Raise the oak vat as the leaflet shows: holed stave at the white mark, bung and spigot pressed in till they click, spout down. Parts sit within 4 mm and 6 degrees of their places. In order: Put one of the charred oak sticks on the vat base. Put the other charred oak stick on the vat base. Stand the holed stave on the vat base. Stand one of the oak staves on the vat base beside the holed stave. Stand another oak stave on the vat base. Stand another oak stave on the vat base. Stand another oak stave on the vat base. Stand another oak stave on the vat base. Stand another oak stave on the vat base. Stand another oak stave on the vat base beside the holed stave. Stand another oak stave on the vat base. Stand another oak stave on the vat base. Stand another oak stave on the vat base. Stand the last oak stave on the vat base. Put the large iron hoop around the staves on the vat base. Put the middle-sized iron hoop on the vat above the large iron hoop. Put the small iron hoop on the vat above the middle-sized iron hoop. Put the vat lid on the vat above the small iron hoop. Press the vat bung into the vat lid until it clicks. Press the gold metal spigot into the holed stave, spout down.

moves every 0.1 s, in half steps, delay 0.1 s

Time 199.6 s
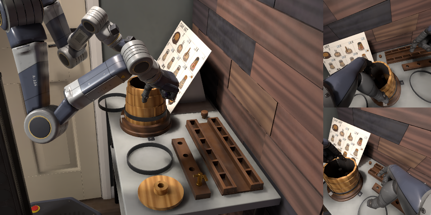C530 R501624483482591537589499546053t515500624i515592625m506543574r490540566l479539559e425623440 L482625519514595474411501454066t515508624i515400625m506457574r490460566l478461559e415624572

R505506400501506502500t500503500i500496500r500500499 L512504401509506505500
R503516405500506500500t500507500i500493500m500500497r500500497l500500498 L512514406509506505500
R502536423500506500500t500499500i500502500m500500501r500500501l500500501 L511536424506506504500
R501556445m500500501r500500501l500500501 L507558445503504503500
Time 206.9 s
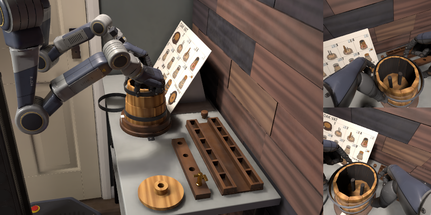C530 R493634512495592538596494528044t511506624i513585625m506545563r490543555l478542550e408630462 L483635543517592464404506472064t513507624i512402626m506455562r490457556l478459551e384630571

R498512510501498502500 L504510494498500501500
R495512509502498504500 L502512495499500503500
R494516507500498506500 L500516494498500505500
R494524507499498509500 L500520494497500508500
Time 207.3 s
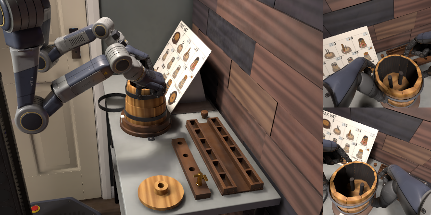C530 R494637512494592538596495528043t511507624i513585625m506545563r490543555l478542550e408630463 L484638544515592464404505472064t513507624i512402626m506455562r490457556l478459551e384630571

R493530509499498509500 L500526494496500506500
R493534509 L500530494497500503500
R492528508 L498528494
R491520508501498502500 L498518494
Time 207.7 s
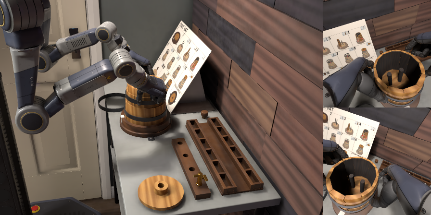C530 R494643512489592536596500528043t511507624i513585625m506545563r490543555l478542550e408630463 L484644543511592463404500472064t513507624i512402626m506455562r490457556l478459551e383630571

L498508494t507491502
hold
L500500494
hold
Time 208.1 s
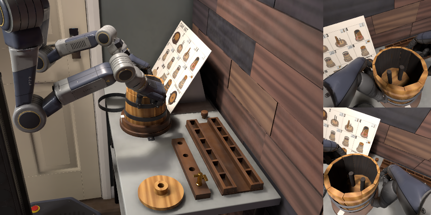C530 R494646512489593536596501528043t511507624i513585625m506545563r490543555l478542550e406630464 L484646543511592462404500472064t513507624i512402626m506455562r490457556l478459551e382630571

Rt505506501 Lt505493502i501504501
R492502508t505504501i503494501m500500502r500499502l500499501 Lt502498501i501501501
Rt504498501i502501501m500499507r500498506l501499503 Lt500501500i500499500
Rt504495500i502507500m500499509r500499506l501498507 Lt501500500
Rt504495500i502507500m500500506r500498508l500499505
Rt504496500i503506500m500500505r500499505
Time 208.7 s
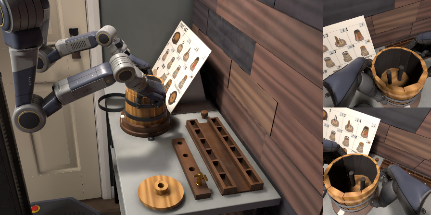C530 R493646512489592536596501528047t512504624i513588625m506543570r490542561l479540554e406630465 L484646543511592462404500472067t511509623i512400625m506455562r490457556l478459551e382630571

R497500503r500499503l500500502 L497498499i501502501
R500498496t504499500r500500501 L496498506t503498501
R501494487t504500500 L493494514
R501480487t503501500i501498500l500500501 L493480514t502498501i501502501
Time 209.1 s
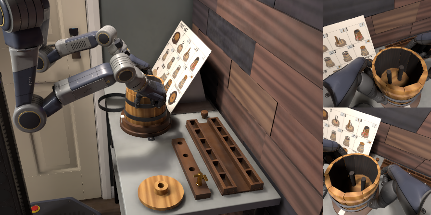C530 R493646512488592537596501529055t515499624i516595625m506543574r490540566l478540558e406630464 L484647544511592462404500472067t512509624i512400625m506455562r490457556l478459551e382630570

R500460489t499501500i499498500 L494462511t501500500i501499500m500501503r500501502l500501502
R501436491t498501500e548496449 L495438509i502497500m500501506r500503503l500501504
R501420493t498497500i499503500 L495420509t501501500r500502506l500501503
R494422500500502500500t499491500i500509500l501499501 L490422513500504500500i501498500m500500506r500501503l501501505
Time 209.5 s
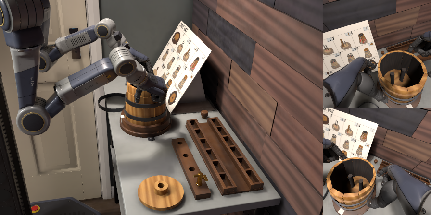C530 R494638510488592537596501529053t516500624i515593625m506543575r490540566l478540559e412629459 L483638546511592462404500471065t514508624i514401626m506456565r490459558l478459553e385630572

R479436513500506500500 L483436522500508500500i501497499m500500505r500500502
R458462533498512501500 L468460546498514501500m500501505r500500502l501501504
R438484554497516499500 L451482569498520501500l500500502
R425494569496518500500 L440494580498524501500r500500502
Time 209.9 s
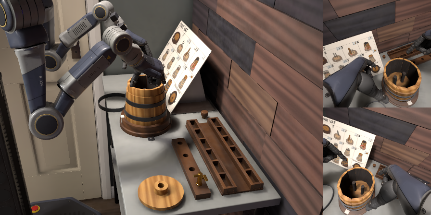C530 R490624512490593537597501524066t515492624i515602625m506543575r490540566l479539560e421628453 L480625552509592461403500477066t515508624i515398625m506456573r490460562l479461558e391630574

R418498574496520500500 L436500586497528499500r500500502l500500501
R420500573496522500500 L439504587497528499500r500500502
R421502570496522500500e563492506 L443510581500528500500r500500502
R426502566496520500500e595482514 L452528566500524500500
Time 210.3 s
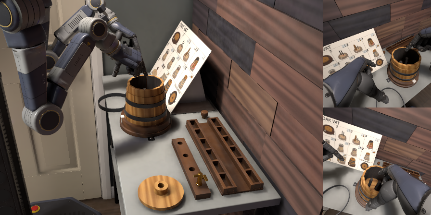C530 R473624528496594535600501509066t515491624i515602625m506543575r490540566l479539560e418629459 L466624570502591458400500497066t515508624i515398625m506457574r490460565l478461560e386630571

R431504564496520500500e595476540 L461546551498518501500
R436520560497518499500e558484554 L473562533499512503500
R440542554498514501500e520496546 L483578516501506502500
R455564538498510501500e485506517 L491586504
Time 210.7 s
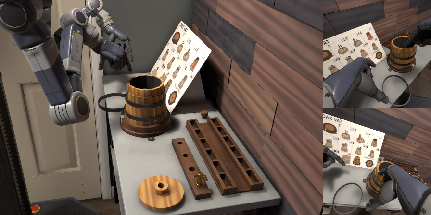C530 R458626542502595532600500493066t515491624i515602625m506543575r490540566l479539560e436625466 L457634582496590457401500511066t515508624i515398625m506457574r490460566l478461560e384630568

R476580521e454514485 L497588497
R491588508501502502500e436518466 L500584494502500499500
R496588502e422516466 L500580494
R498584501e435510469 L498562496
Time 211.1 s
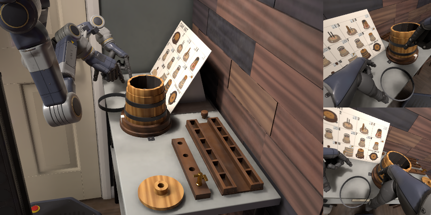C530 R452643548503595530599500488066t515491624i515602625m506543575r490540566l479539560e428628465 L456653582495590458401500512066t515508624i515398625m506457574r490460566l478461560e379629561

R497580503e475502476 L497540499
R497564503 L499520498
R500542500
R499520498 L499500498
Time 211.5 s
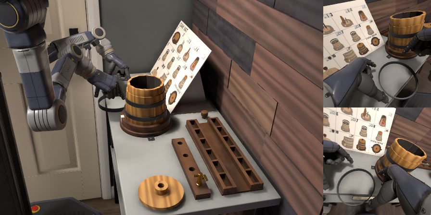C530 R452660549503595531599501488066t515491624i515602625m506543575r490540566l479539560e421629460 L456663582495591458401500512066t515508624i515398625m506457574r490460566l478461560e377629559

hold
hold
hold
hold
hold
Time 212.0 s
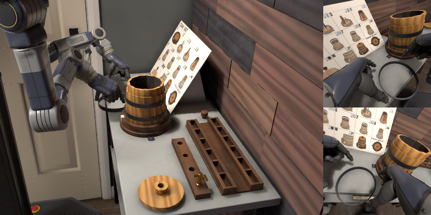C530 R452663549503595531599501488066t515491624i515602625m506543575r490540566l479539560e422628459 L456663582495591458401500512066t515508624i515398625m506457574r490460566l478461560e377629559

R499500498 L498500496
hold
hold
R499508498 L498506496
R500520500499500498500 L498518494
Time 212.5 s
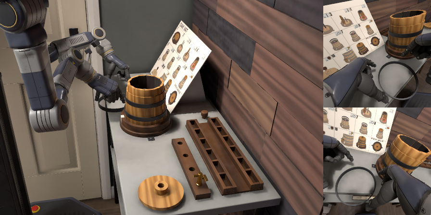C530 R452663549503595531599501488066t515491624i515602625m506543575r490540566l479539560e422628459 L456664582495591458401500512066t515508624i515398625m506457574r490460566l478461560e376629559

R501530502 L497528493
R501534502 L496534491
R501532502 L497532493500500500500
R499526503 L497524493
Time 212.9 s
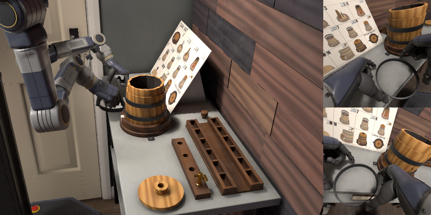C530 R453670549504595530599500488066t515491624i515602625m506543575r490540566l479539560e423628459 L456670580495591458401500512066t515508624i515398625m506457574r490460566l478461560e375628558

R499516507502500499500 L496514491
R499506509t500504500i500496500 L497506488t501496500i500507501
R499500509t500505500e485504511 L497500488t501495500i500508501
R499498509t501503501i500499501e494502511 L497498488t501498501i500504501e500498489
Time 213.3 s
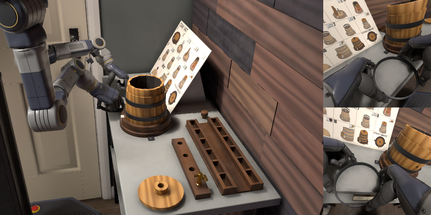C530 R453673551504595531599500488065t514492624i515600625m506543575r490540566l479539560e421629460 L456673579495591458401500512065t514508624i515399625m506457574r490460566l478461560e374628557

R499498507t503507502i501495502m500500498r500500499l500501498 Lt502493502i501507502m500500499r500500499l501500499
R500496504t505510503i502491503m500500497r500500497l501500497 L497498493t503489503i502510503m500500497r500500497l501500497
R499488503m500500497l501500497 L497490493
R498476501m500500497r500500497l501500497 L496476491t504489503m500500497r500500497l501500497
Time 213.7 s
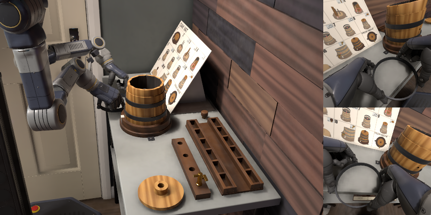C530 R453673552504595530599500488065t512492624i513601625m506543572r490540564l479539557e420629461 L456673578495591459401500511064t512507624i513400625m506457572r490460564l479461558e374628556

R498456501m500500497r500500497 L498458490t505491502m500500497r500500497l501500497
R499440503t506509502m500500497r500500497l500500498 L498442490
R496426502m500500497r500500497l500500498 L497428493m500500497r500500497l500500498
R496418502502498499500 L497418493
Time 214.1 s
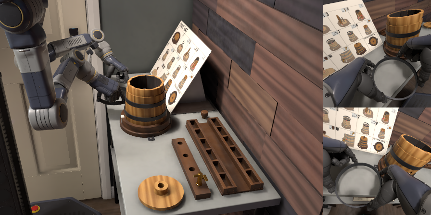C530 R453663552504595531599500488065t512492624i513601625m506544568r491540560l479539555e421629462 L456663578496591459401500511064t511507624i513400625m506457569r490460561l479461555e374628556

R499412503504498498500m500500497r500501497l500501498e554490520 L497412493m500500497r500499497l500500498
R499406503e562486528 L497408493
R498404501504500500500i502491502m500500497e561482535 L499404492500502500500m500500497l500499498
R500406500504498500500m500501498r499501499l500501499 L500406489
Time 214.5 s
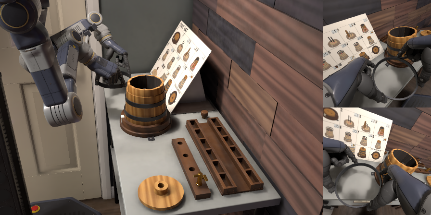C530 R453644552504595532599499488065t512492624i513601625m506544565r491541557l479540552e430627466 L456643578496591459401500511064t512507624i513400625m506457565r490459558l479461553e377629560

R509412490504496498500 L507414480500500500500t506491503m500499498r499499499l500499499
R521422478504494498500 L516424467500498500500
R541446459504492500500m500501499r500501499l500501499 L531446450498494501500
R556470444504490500500e480508443 L544468434498490501500m500499500r500498499l500499499
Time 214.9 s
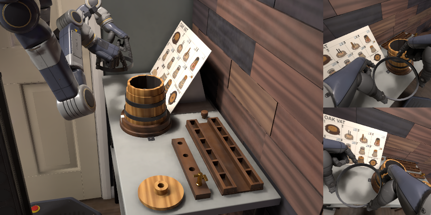C530 R457626548504594535600500491065t512492624i513601625m506545563r490542557l478541551e439624471 L459626575497592460400500509065t512508624i513401625m506456563r490458557l478459551e384630569

R563486434504488500500e454514433 L550484424500490500500
R567494433506486498500e431518440 L553494421500490500500
R567498433506486498500 L554500423500488500500
R566498435504488498500 L554500423500488500500
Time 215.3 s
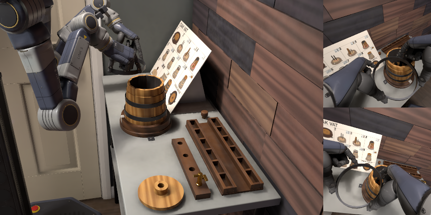C530 R471624534500593537600500500066t512492624i513601625m506545563r490542556l478542551e429627458 L471624560499592461400499500065t512507624i513400625m506455563r490457556l478459551e389630574

R563498439504488498500 L551498426499490498500
R560500442504488498500 L548498430499490498500
R548498454502490499500 L539500442499492498500
R532498469t507510503r500501500e516492476 L527500456499494498500
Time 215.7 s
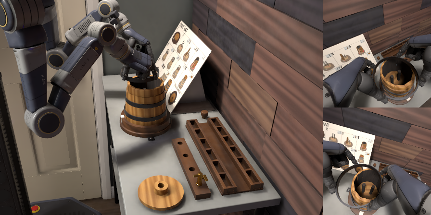C530 R485624520497592539600500508066t512492624i513601625m506545563r490542556l478542551e420628454 L483624546503592461400500492065t512507624i513400625m506455563r490457556l478459551e397629578

R518502481501496497500e506494484 L515502470
R508504492e498498494 L507502480
R500504500e496500502 L501504487498500501500
R496504506500498500500e495500504 L498504490
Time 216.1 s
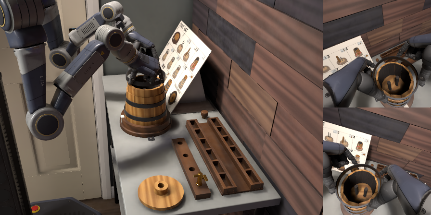C530 R490625515497592539599499510066t512492624i513600625m506545563r490543556l478542551e421627450 L487625542504592462401500489065t513507624i513400625m506455563r490457556l478459551e401628578

Re497500503
R496500506
hold
hold
R487508505504498494500 L491506493501502491500
